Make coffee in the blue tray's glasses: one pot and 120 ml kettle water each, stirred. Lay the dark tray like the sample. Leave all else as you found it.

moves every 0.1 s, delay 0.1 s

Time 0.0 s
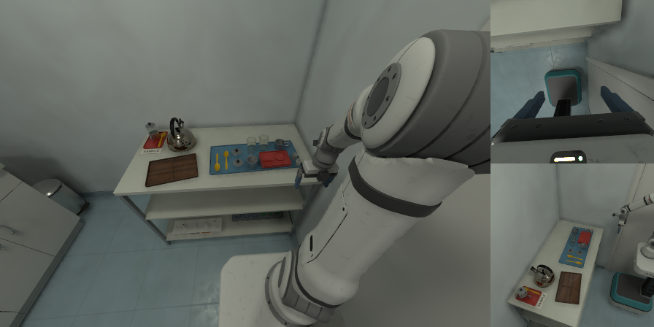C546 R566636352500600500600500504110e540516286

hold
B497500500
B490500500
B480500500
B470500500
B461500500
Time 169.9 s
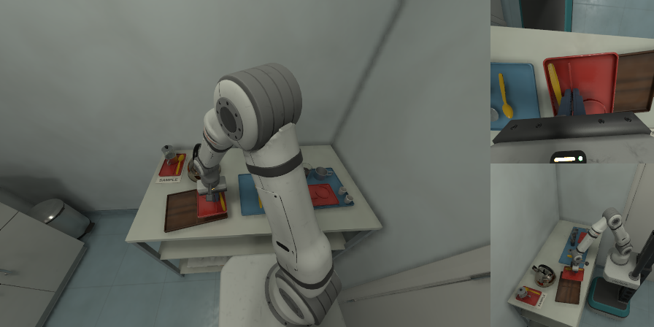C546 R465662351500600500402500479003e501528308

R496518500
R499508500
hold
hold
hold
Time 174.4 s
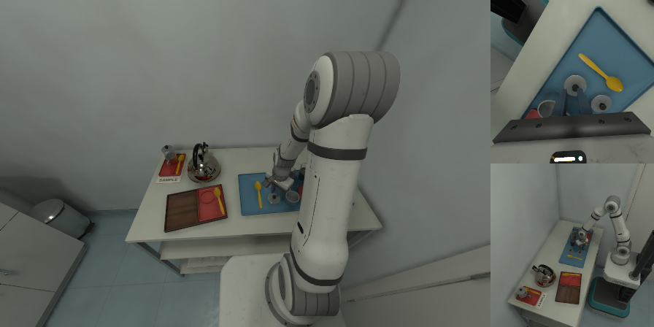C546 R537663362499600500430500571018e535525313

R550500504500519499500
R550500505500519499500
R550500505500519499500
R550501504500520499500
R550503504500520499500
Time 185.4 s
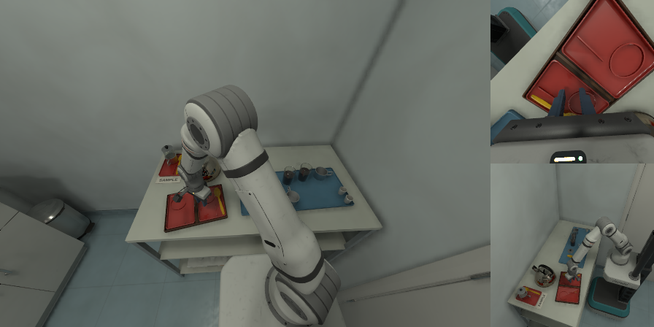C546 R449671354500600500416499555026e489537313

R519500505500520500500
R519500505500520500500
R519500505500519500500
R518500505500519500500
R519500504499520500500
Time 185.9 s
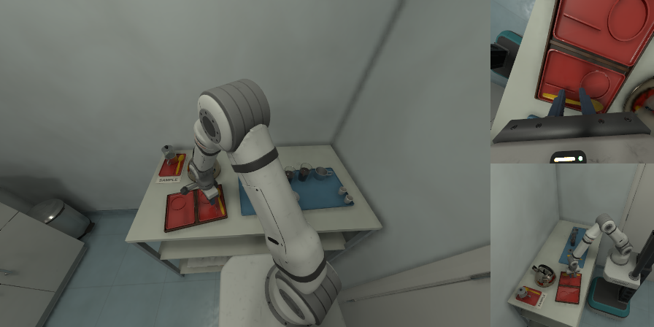C546 R459671356499600500441499581026e494535315

R519500504499520500500
R519500505500520500500
R519500505500520499500
R518500505500520499500
R519500505500520500500
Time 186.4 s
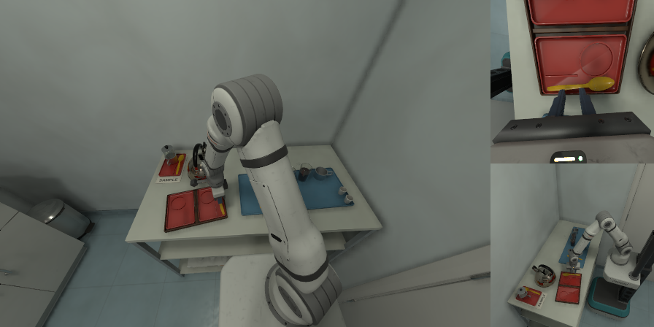C546 R469671358499600500474500596026e499534317

R519500505500520500500
R519500504500520500500
R518500504500520500500
R519500505500520500500
R519500505500520499500
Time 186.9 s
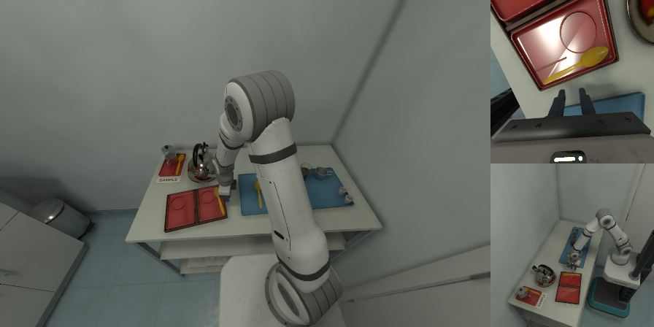C546 R478671361499600500506500600026e504532318

R519500505500520499500
R519500505500519500500
R519500505500520500500
R519500505500520500500
R518500504500520500500
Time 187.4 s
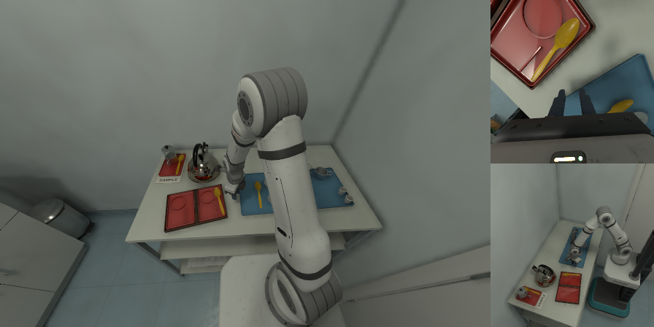C546 R488671363499600500541500591026e510532320

R519500504500520500500
R519500505500520500500
R519500505500520500500
R519500505500520499500
R519500505500520499500
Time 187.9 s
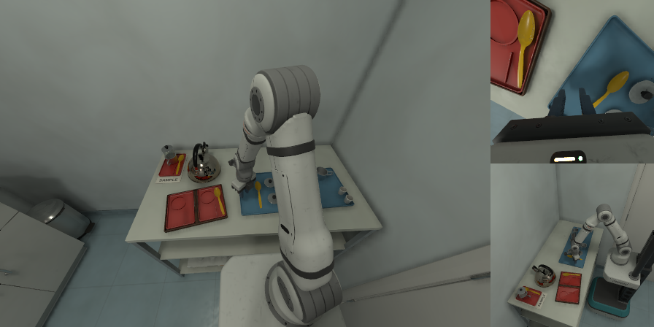C546 R498671366499600500571501571026e515531321

R518500505500519500500
R518500504500520500500
R519500504500520500500
R519500505500520500500
R519500505500519500500
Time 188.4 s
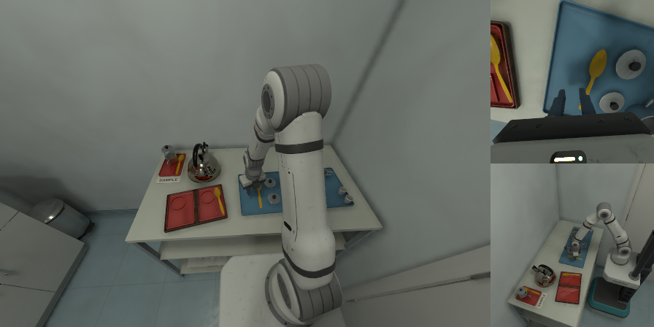C546 R508671368500600500593500538026e520531323

R517500504500518500500
R515500503500516500500
R510500503500511500500
R506500502500507499500
hold
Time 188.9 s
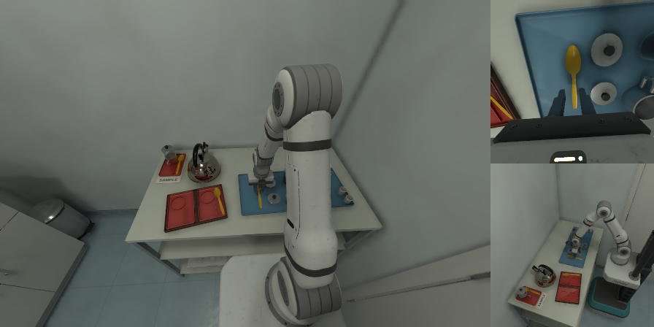C546 R516671370499600500599501510026e524531324

R501500500
hold
hold
hold
R500506500
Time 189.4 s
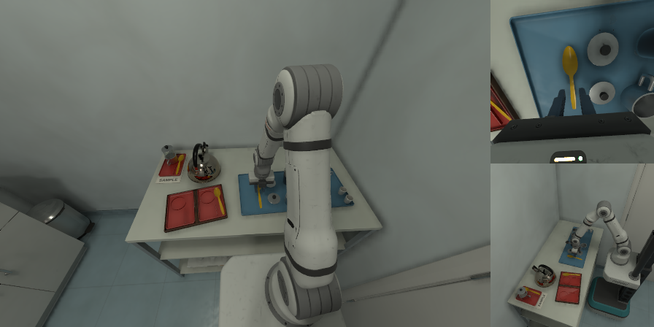C546 R517671370500600500600500506026e525531324

R500514500
R500519500
R500519500
R500515500
R500511500
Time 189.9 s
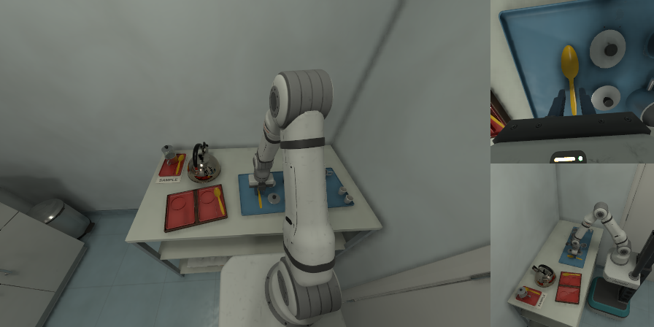C546 R517677370500600500600500506026e524535329

R500506500
R500502500
hold
R500499500500500500481
hold
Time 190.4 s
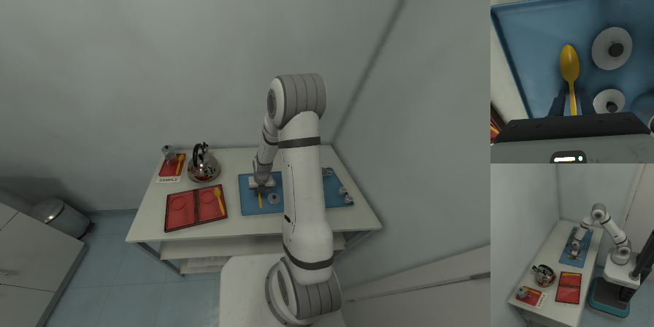C546 R517681371500600500600500506026e523537332

hold
hold
hold
hold
hold
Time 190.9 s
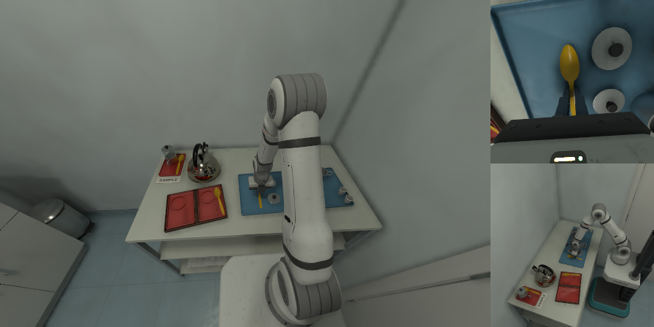C546 R517681371500600500600500506009e523537332

R500500500500500500497
hold
hold
hold
hold
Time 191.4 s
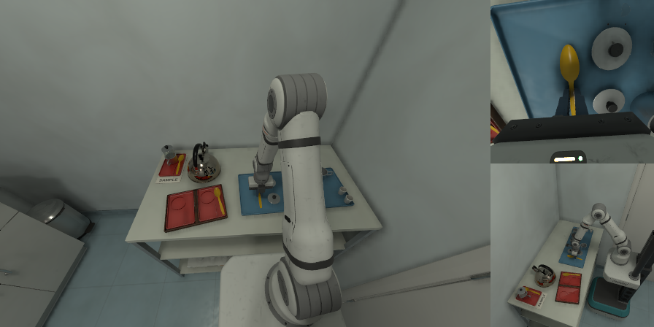C546 R517681371500600500600500506009e523537332

hold
R500491500
R498483499
R486476496500499500500
R471475493500498500500
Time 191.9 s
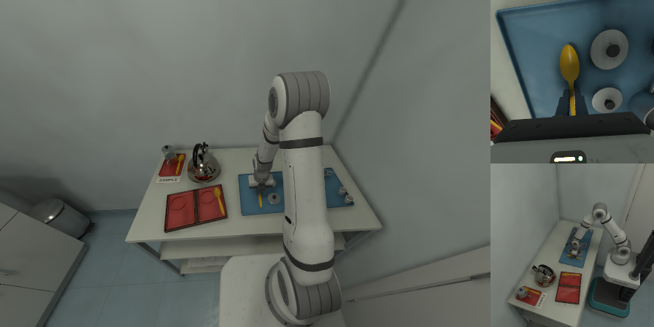C546 R517678370500600500600500506009e524535329

R457481490500498500500
R450490488500497501500
R447497488500497501500
R446500488499497500500
R446501487499496500500
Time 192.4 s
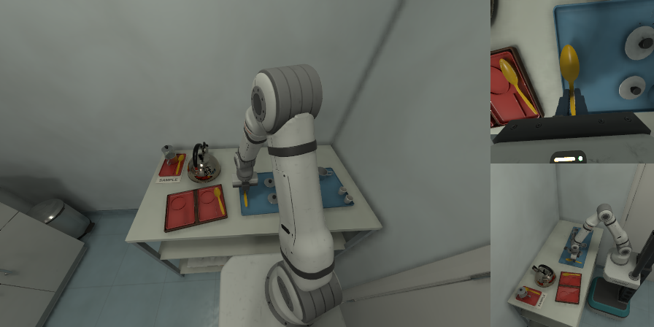C546 R496670366500600500599500511009e513531320

R446501487500496501500
R447500488500497501500
R447500488500497500500
R446501488500497500500
R446500488500497501500
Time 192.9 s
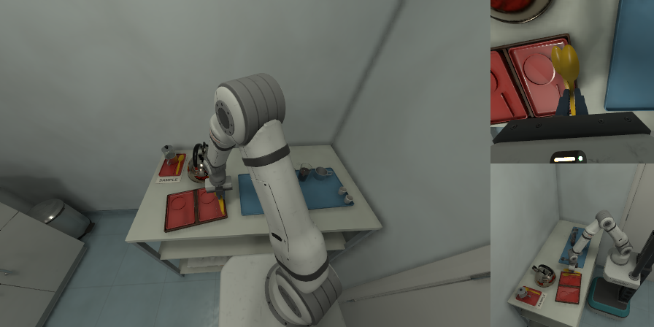C546 R468670360500600500599500517009e499534317

R446500487500496501500
R447500488500496501500
R452501489500497501500
R460500491500498501500
R472500493
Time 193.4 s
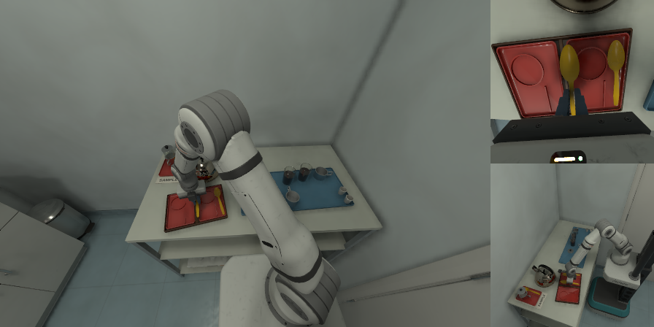C546 R443671354500600500598500522009e485539313

R482500496500499500500
R492500498
hold
hold
hold
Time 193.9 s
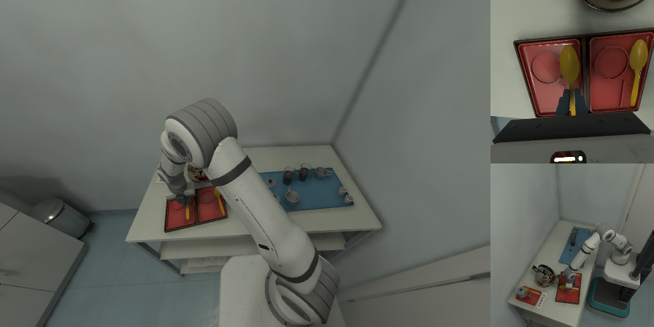C546 R432671351500600500597500524009e480542312

hold
R500507502
R500514503
R499518502
R499516501500499500500
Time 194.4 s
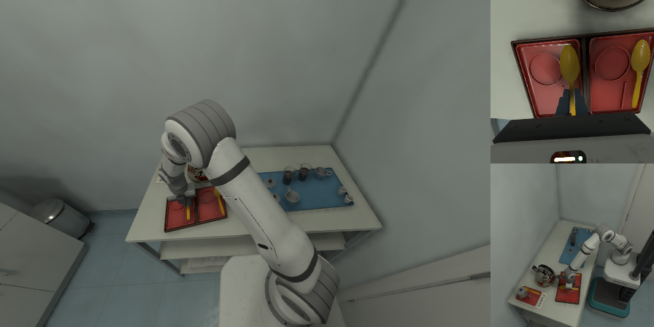C546 R432673352500600500597500524009e479543313

R500512500
R500509500
hold
R500501500
hold
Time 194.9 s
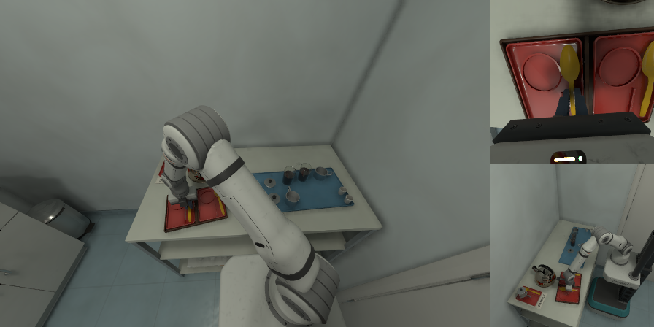C546 R432680352500600500597500525009e477547315

hold
R500500500500500500504
hold
hold
hold
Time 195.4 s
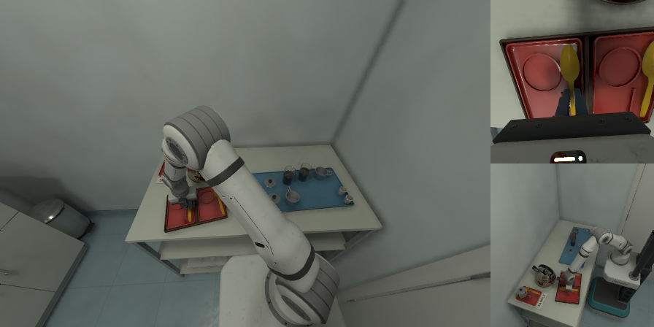C546 R432680352500600500597500525013e476547315

hold
hold
R500491500
R502481500
R507467501
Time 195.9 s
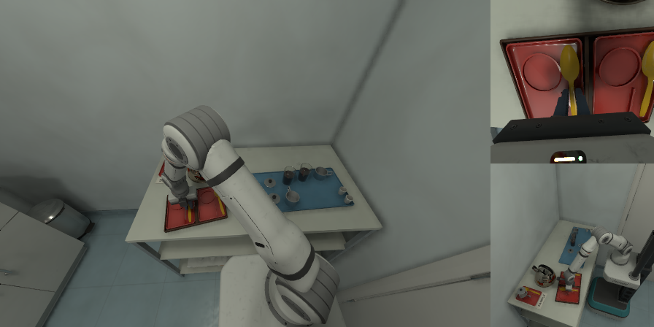C546 R432679352500600500597500525013e477546315

R515460504
R527459508500498500500
R538464511499498500540
R546472513499497500540
R549479515500497500540
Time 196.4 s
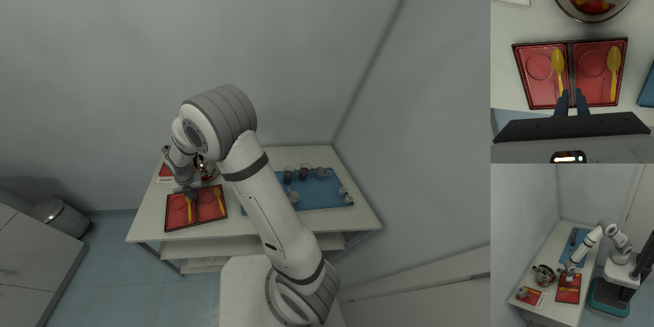C546 R442660355500600500596500527013e490534310

R552486515500497499540
R553489515500497499540
R553493516500497499540
R554495516500497500539
R554498516500497500500
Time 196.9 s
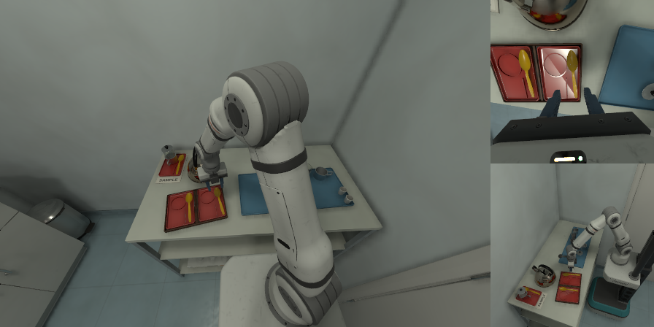C546 R468652363499600500595501532050e506527309

R554499516501496499500
R553500517501496499500
R553500516500497499500
R554500516500497499500
R554500516500497499500
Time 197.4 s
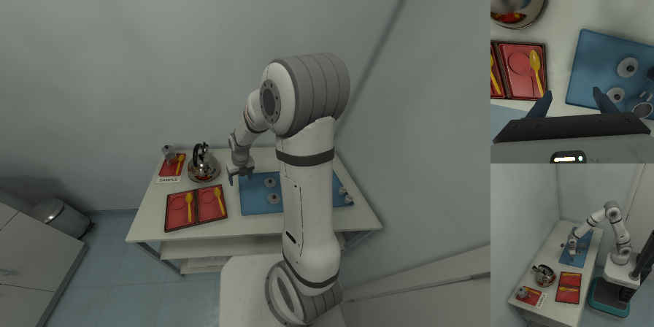C546 R497652371499600500593501538080e519525310

R554500516500497500500
R554500517500497500500
R554500517501497499500
R553501517501497499500
R553500517500497499500
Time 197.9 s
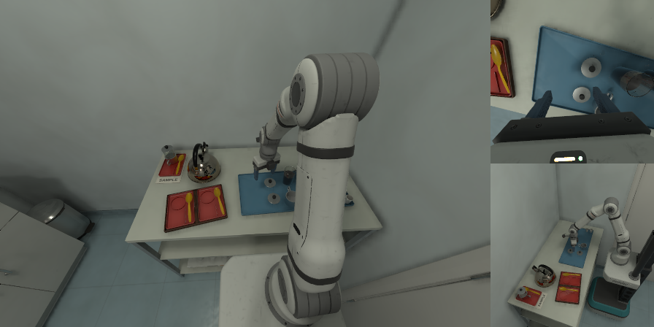C546 R525652379499600500590501543080e530525314

R554500517500497499500
R554500516500496499500
R554500516500496500500
R554500517500497500500
R554500517500497499500
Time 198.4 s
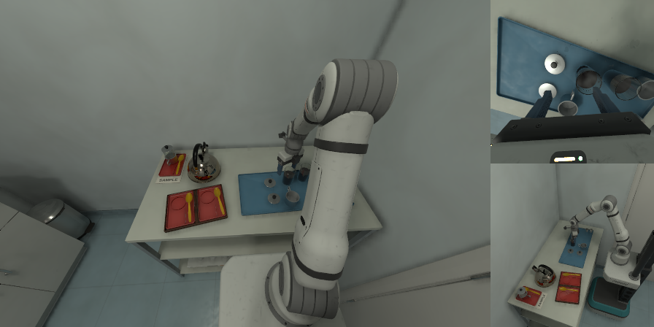C546 R553652388499600500587501549080e542529320

R553500516500497499500
R553500516501497499500
R554502516501497500500
R554504516500497500500
R552509516500497499500
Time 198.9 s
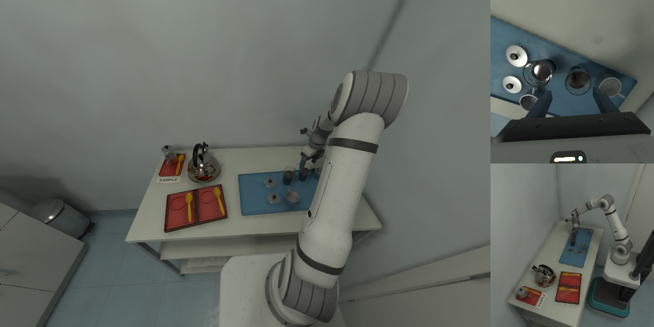C546 R581652396499600500585501553080e555535327

R550514516500497499500
R540521512
R529526509500498500500
R515523505
R506516502
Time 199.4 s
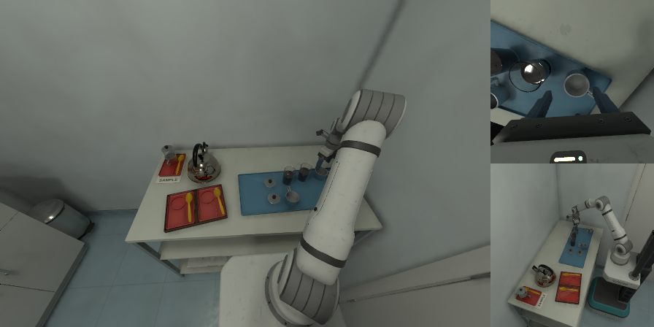C546 R603661402499600499582501557080e568548335

R501507500501500499500
hold
hold
R500500500
hold
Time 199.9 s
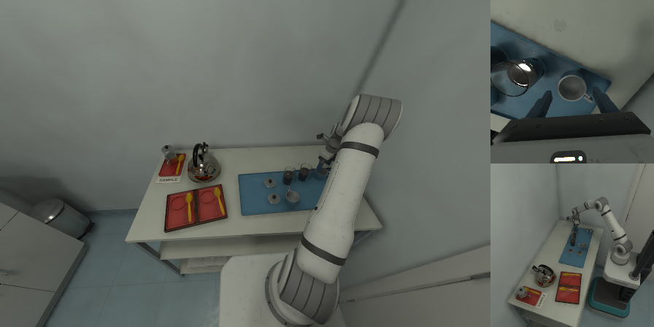C546 R605665403500600500582500558080e570550337

hold
R500506499500499500500
R500513499500498500500
R500521499500498500500
R500524499500498500500
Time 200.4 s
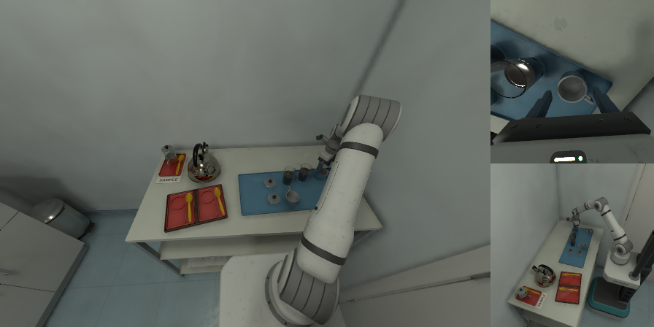C546 R605667403500600500581500558080e570551338

R500520499
R500513500
hold
R500502500
hold
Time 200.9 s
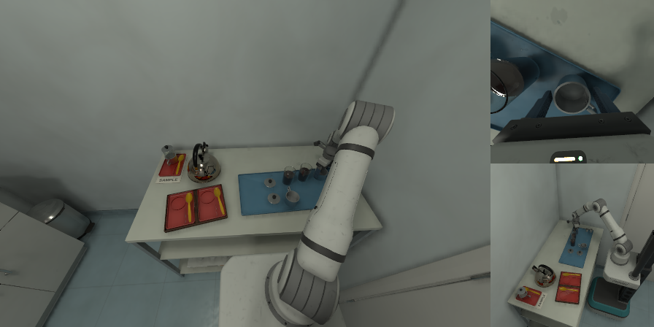C546 R605677402500600500580500560080e572556341

R500500500500500500479
hold
hold
hold
hold
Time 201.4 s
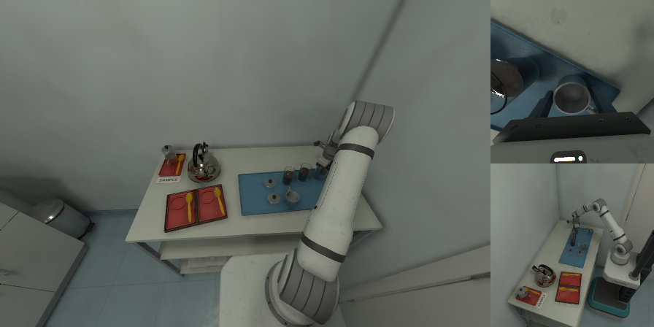C546 R605677403500600500580500560073e572556341

hold
hold
R500499499500500500492
hold
hold
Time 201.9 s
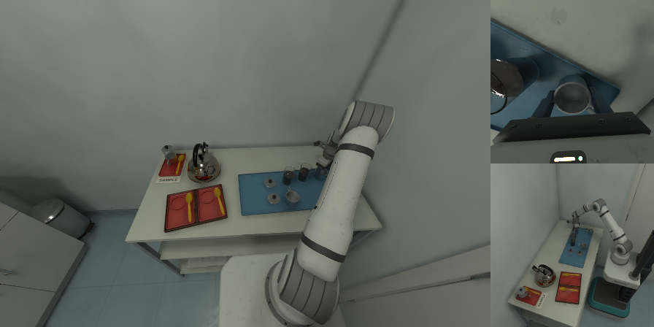C546 R605677402500600500580500560065e572556341

hold
hold
hold
R500491500
R499480500
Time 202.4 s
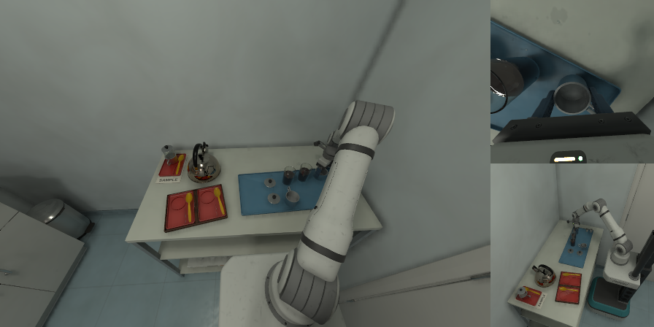C546 R605676402500600500580500560065e572555340

R497465499
R493455498500501500500
R484451496500504500500
R474453494500507500500
R462463491500509500500
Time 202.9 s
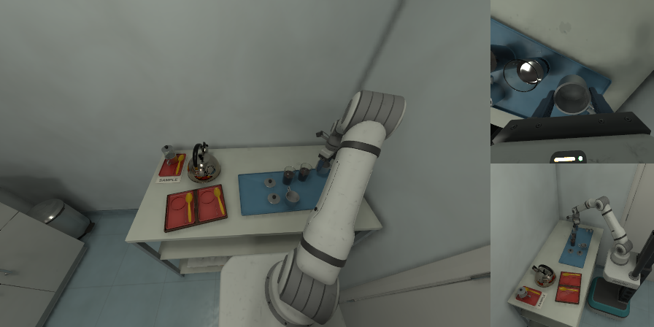C546 R602659402500600500581500558065e567546334

R453473488500511500500
R448485487499512500500
R445493487499513501500
R445498487500513501500
R445499487500513501500
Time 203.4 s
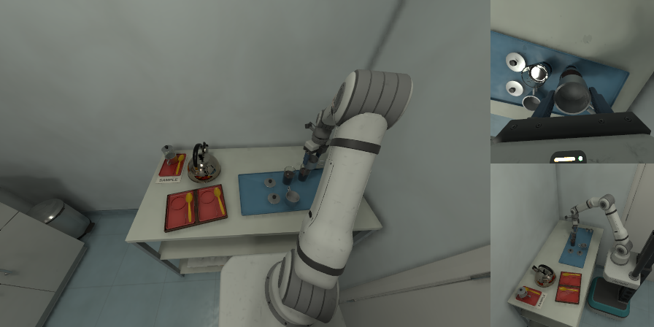C546 R578646396500600500591500541065e553533324

R444499486500513500500
R444500487500514500500
R445500487500514501500
R445500487500513501500
R445500487500513501500
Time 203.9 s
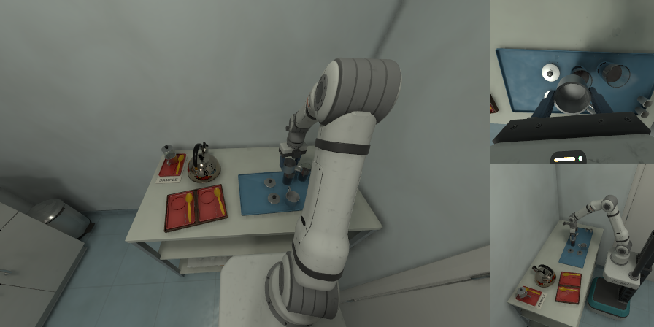C546 R549646390500600500598500518065e540527318

R444499488500513500500
R445499487499513500500
R445499487500513501500
R445500487500513501500
R445499487500514501500
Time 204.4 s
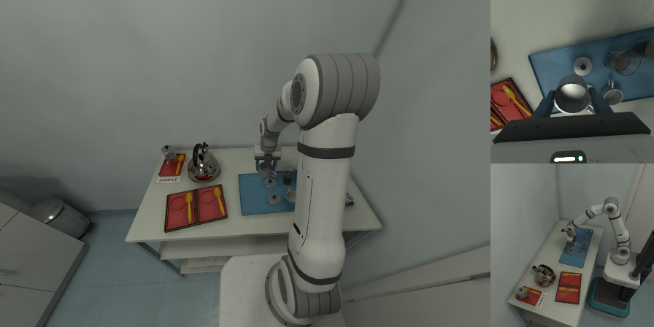C546 R523646384501600500600499497065e528525313

R444499487500514501500
R444500487500513501500
R445500488499513500500
R445500488499513500500
R444500488500513501500
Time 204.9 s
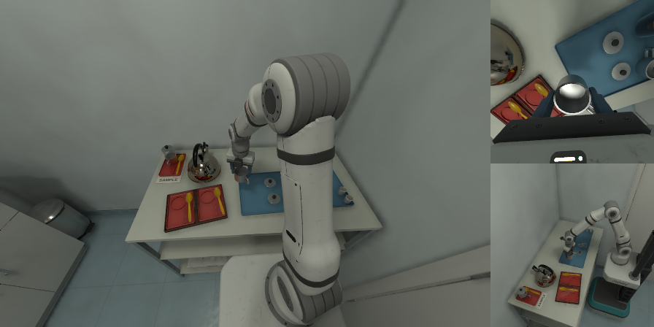C546 R492646377500600500596500471065e517525311

R444501487500513501500
R446506488500513501500
R448515489500513501500
R454527490500511500500
R462536492500509500500
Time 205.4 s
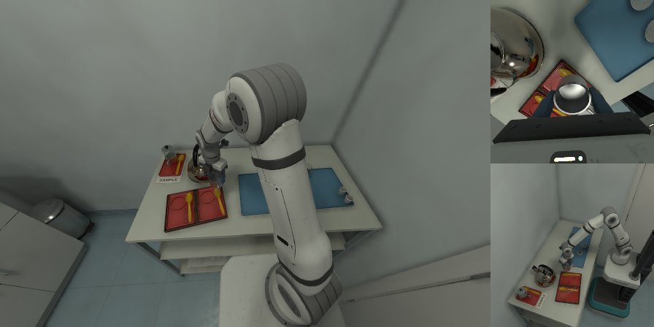C546 R463649371500600500586500449065e504529312

R476541495500506501500
R487540498500503501500
R496530499
R499519500
R500508500
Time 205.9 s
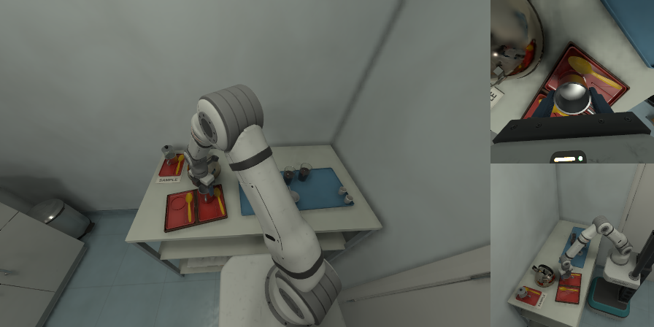C546 R451668368500600500581500441065e492539319

R501502500
hold
hold
hold
R500501500
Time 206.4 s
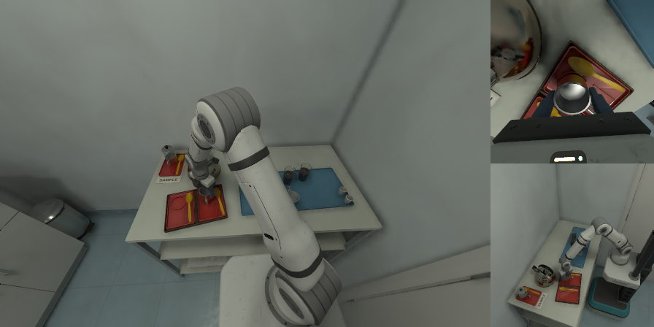C546 R451670368500600500581500441065e491540321

R500503500
R499504500
R499504500
R499504500
R500505500
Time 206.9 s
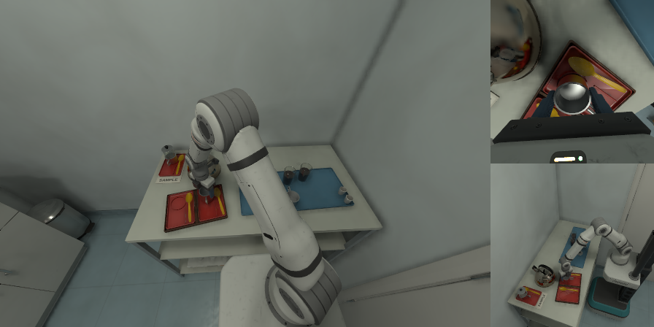C546 R451672368500600500581500441065e490541321

R500505500
R500504500
R500504500
R500504500
R500503500
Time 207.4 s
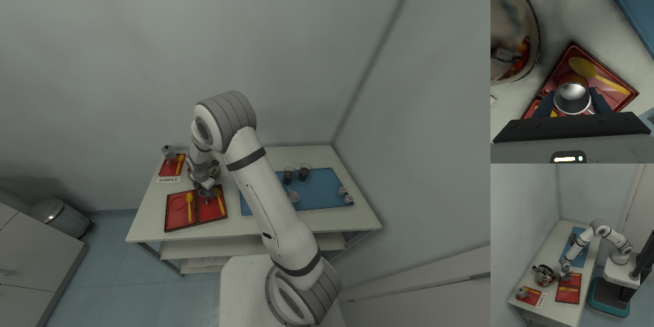C546 R451674368500600500581500441065e489543322

hold
hold
hold
hold
hold
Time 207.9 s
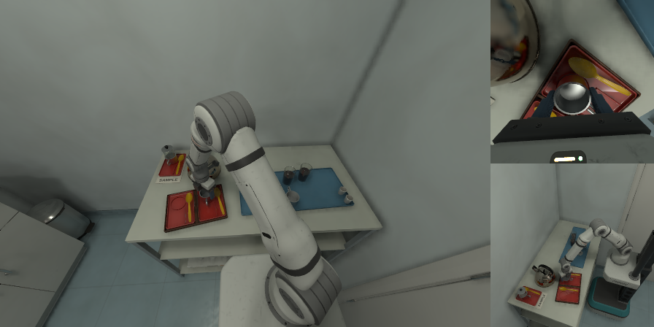C546 R451675368500600500581500441065e489543323

hold
hold
R500500500500500500510
hold
hold
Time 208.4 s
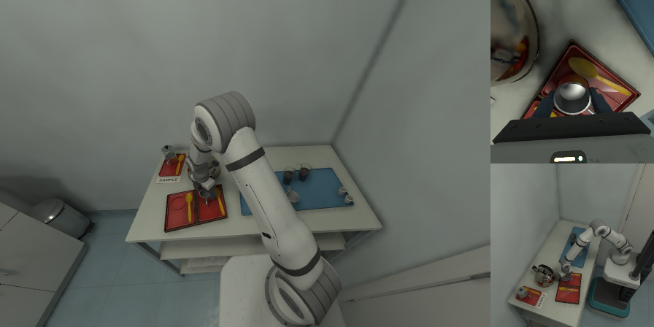C546 R451675368500600500581500441065e489543323

hold
hold
hold
R500491500
R502482499
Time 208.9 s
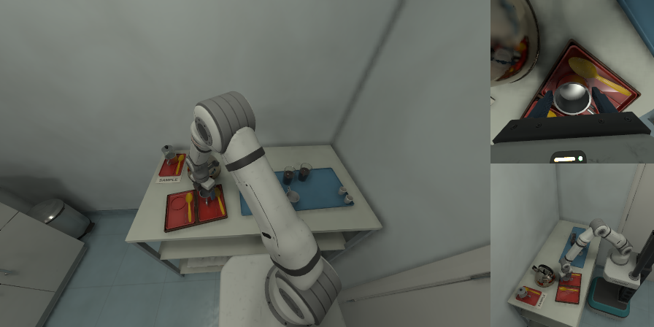C546 R451675368500600500581500441075e489543323

R510472499
R520469498500501500505
R535475498500502500500
R547486497500503500500
R554496497500503500500
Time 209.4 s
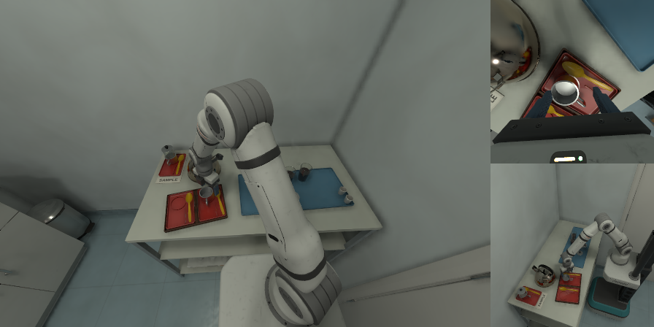C546 R459663368500600500580500440080e497535317

R555500497500503499500
R554501497500503499500
R554502497500503500500
R555502497499503500500
R555502497500503499500
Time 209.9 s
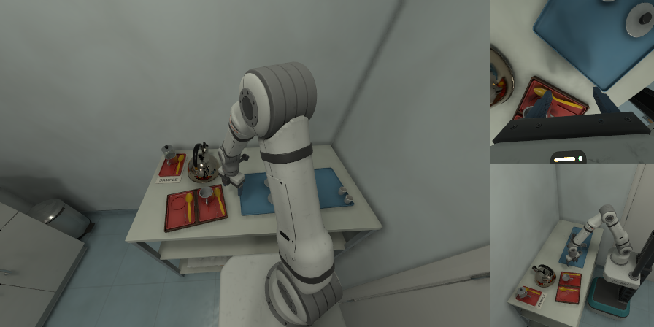C546 R487662366499600500577501436080e512528315

R554502497500503499500
R553502497500502499500
R554502497500502499500
R554502497500503499500
R554501497500503499500
